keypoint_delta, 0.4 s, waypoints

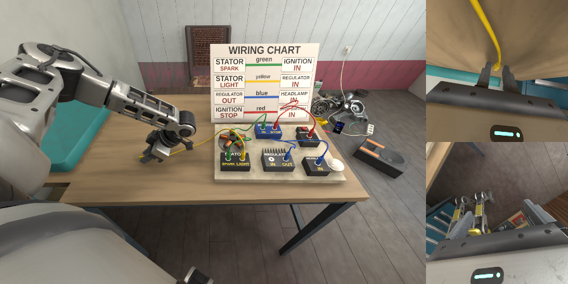R 422 150 -38, 0 100 0, 88 0 -48, 110. L -232 459 379, -73 68 0, 0 0 -100, 25. Base. Head 29 46. Camera 474, 0 72 70, 100 0 0

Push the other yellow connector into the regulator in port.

R500500500 L501493500501502524501502474 B500500500
